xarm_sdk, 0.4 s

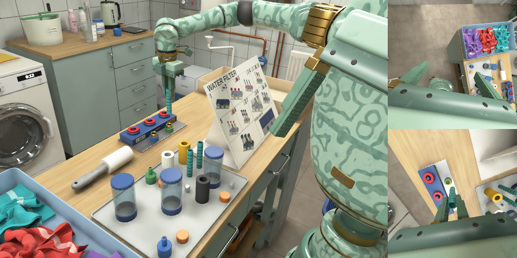R 348 -592 183, -2 0 -100, -39 92 1, 18. L 466 177 443, 41 -7 -91, 13 -98 13, 110. Base. Camera 670 315 598, -37 -78 -51, -91 41 3
right.set_servo_cartesian([347.6, -592.4, 183.2, 179.4, -0.9, -157.2])
right.set_gripper_position(137)
left.set_servo_cartesian([466.3, 176.6, 442.6, 171.6, -23.5, 10.6])
left.set_gripper_position(850)
base.move(0.0, 0.0, 0.0)

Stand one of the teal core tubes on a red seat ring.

right.set_servo_cartesian([323.6, -683.6, 172.8, 180.0, -1.3, -156.4])
right.set_gripper_position(99)
left.set_servo_cartesian([466.3, 176.4, 442.6, 171.6, -23.5, 10.6])
